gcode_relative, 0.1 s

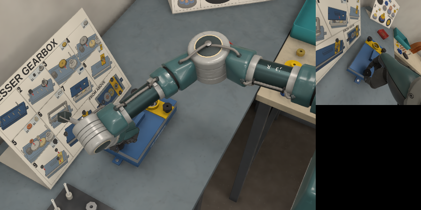R 567 8 70, 1 1 -100, 0 -100 -1, 9, tips 12 31 124, 15 66 125, 6 45 62, -10 42 56, -22 41 51. Base. Camera 171 486 1043, 30 -53 -79, -87 -50 0

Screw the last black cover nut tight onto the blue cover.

G91 G1 X0.8 Y0.0 Z0.2 A0.4 B0.0 C-5.3 S0.0
